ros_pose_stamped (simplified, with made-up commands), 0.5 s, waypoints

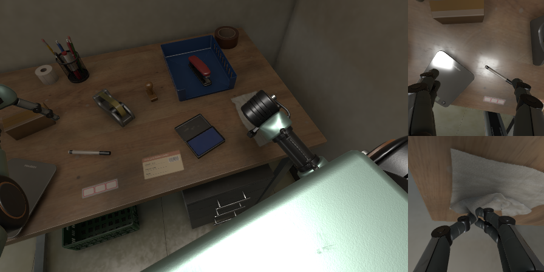R 395 -458 53, 16 -60 -79, 98 21 4, 0, tips 0 -8 146, 12 4 147, -12 4 147. L 656 237 160, 0 0 -100, 0 -100 0, 126, tips 0 75 145, 12 -74 147, -12 -74 147. Camera 116 -34 647, 48 -26 -84, -47 -88 0
right_pose: {position: {x: 0.3951, y: -0.4579, z: 0.0526}, orientation: {x: 0.598, y: 0.732, z: -0.191, w: 0.265}}
right_gripper: {position: 0.0000}
right_thumb: {thumb_x: 0.0000, thumb_y: -0.0083, thumb_z: 0.1458}
right_index: {index_x: 0.0115, index_y: 0.0041, index_z: 0.1475}
right_middle: {middle_x: -0.0115, middle_y: 0.0041, middle_z: 0.1469}
left_pose: {position: {x: 0.6563, y: 0.2371, z: 0.1602}, orientation: {x: -1.000, y: 0.000, z: 0.001, w: 0.001}}
left_gripper: {position: 0.1261}
left_thumb: {thumb_x: 0.0000, thumb_y: 0.0752, thumb_z: 0.1454}
left_index: {index_x: 0.0115, index_y: -0.0741, index_z: 0.1465}
left_middle: {middle_x: -0.0115, middle_y: -0.0741, middle_z: 0.1465}

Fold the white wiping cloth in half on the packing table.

right_pose: {position: {x: 0.3949, y: -0.4416, z: 0.0465}, orientation: {x: 0.505, y: 0.753, z: -0.235, w: 0.351}}
right_thumb: {thumb_x: 0.0000, thumb_y: 0.0025, thumb_z: 0.1410}
right_index: {index_x: 0.0115, index_y: -0.0048, index_z: 0.1435}
right_middle: {middle_x: -0.0115, middle_y: -0.0036, middle_z: 0.1434}
left_pose: {position: {x: 0.6565, y: 0.2367, z: 0.1602}, orientation: {x: -1.000, y: 0.000, z: 0.001, w: 0.000}}
